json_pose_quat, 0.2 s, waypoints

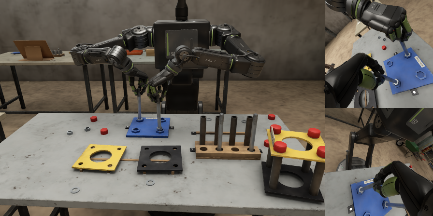R 278 -205 963, 0 1 -100, -73 68 1, 5, tips 16 36 124, 24 54 125, 6 59 126, -10 43 56, -22 42 51. L 388 -98 970, -1 -1 -100, -14 99 -1, 6, tips 16 -35 124, 24 -54 125, 5 -58 125, -10 -43 56, -22 -42 50. Base. Camera 1400 13 1359, -92 -9 -39, -8 100 -3
{"right": {"position": [0.278, -0.205, 0.963], "rotation": [0.000, 0.399, -0.917, -0.004], "gripper": 0.005, "thumb": [0.016, 0.036, 0.124], "index": [0.024, 0.054, 0.125], "middle": [0.006, 0.059, 0.126], "ring": [-0.010, 0.043, 0.056], "little": [-0.022, 0.042, 0.051]}, "left": {"position": [0.388, -0.098, 0.970], "rotation": [0.006, 0.071, -0.997, 0.006], "gripper": 0.006, "thumb": [0.016, -0.035, 0.124], "index": [0.024, -0.054, 0.125], "middle": [0.005, -0.058, 0.125], "ring": [-0.010, -0.043, 0.056], "little": [-0.022, -0.042, 0.050]}, "base": [0.000, 0.000, 0.000]}

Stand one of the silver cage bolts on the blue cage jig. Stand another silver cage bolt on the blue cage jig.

{"right": {"position": [0.278, -0.205, 0.962], "rotation": [0.002, 0.394, -0.919, -0.002], "gripper": 0.007, "thumb": [0.016, 0.034, 0.124], "index": [0.024, 0.056, 0.125], "middle": [0.006, 0.061, 0.126], "ring": [-0.011, 0.042, 0.056]}, "left": {"position": [0.388, -0.098, 0.966], "rotation": [0.007, 0.067, -0.998, 0.005], "gripper": 0.008, "thumb": [0.016, -0.033, 0.124], "index": [0.024, -0.056, 0.125], "middle": [0.005, -0.060, 0.125], "ring": [-0.011, -0.043, 0.056]}}
